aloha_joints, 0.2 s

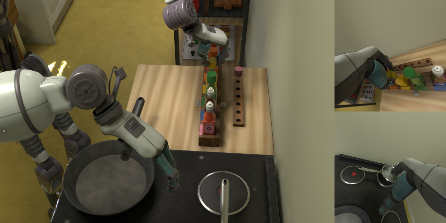R joints 100 49 -84 94 -116 71 -132, 805 -245 325, 0 0 -100, 100 0 0, 119, tips 21 -14 152, 30 130 154, 6 130 155. L joints 121 50 -128 112 62 -85 114, 654 336 185, -9 8 -99, -63 -77 -1, 22, tips 21 -36 153, 34 -78 154, 8 -79 154. Torso joints 555. Base. Camera 1191 -673 1084, -42 56 -71, 83 55 -5
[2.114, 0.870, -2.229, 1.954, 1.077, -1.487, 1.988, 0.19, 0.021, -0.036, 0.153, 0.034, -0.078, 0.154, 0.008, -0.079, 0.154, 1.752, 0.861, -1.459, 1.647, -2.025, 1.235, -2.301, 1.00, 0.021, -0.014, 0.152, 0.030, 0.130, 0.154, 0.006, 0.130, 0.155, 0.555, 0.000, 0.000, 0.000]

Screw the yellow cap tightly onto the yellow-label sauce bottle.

[2.158, 1.004, -2.276, 2.040, 0.908, -1.189, 1.577, 0.06, 0.022, -0.051, 0.149, 0.033, -0.071, 0.153, 0.009, -0.073, 0.152, 1.752, 0.860, -1.459, 1.645, -2.025, 1.235, -2.302, 1.00, 0.021, -0.014, 0.152, 0.030, 0.130, 0.154, 0.006, 0.130, 0.155, 0.555, 0.000, 0.000, 0.000]
